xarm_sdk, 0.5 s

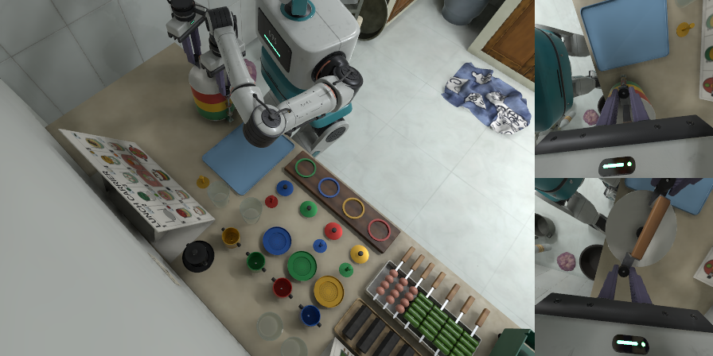R 357 -163 186, 0 0 -100, 88 47 0, 25. L 318 10 187, 1 0 -100, 97 23 1, 25. Base. Camera 568 676 1045, -23 -34 -91, -88 48 4
right.set_servo_cartesian([357.0, -163.1, 186.4, -180.0, -0.2, 117.9])
right.set_gripper_position(166)
left.set_servo_cartesian([318.5, 9.8, 187.2, 179.7, 0.2, 103.3])
left.set_gripper_position(163)
base.move(0.0, 0.0, 0.0)

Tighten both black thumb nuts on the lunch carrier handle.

right.set_servo_cartesian([357.1, -163.1, 186.0, -180.0, -0.1, 154.7])
right.set_gripper_position(265)
left.set_servo_cartesian([317.7, 10.3, 187.1, 179.7, 0.0, 143.1])
left.set_gripper_position(263)
base.move(0.0, 0.1, 0.0)
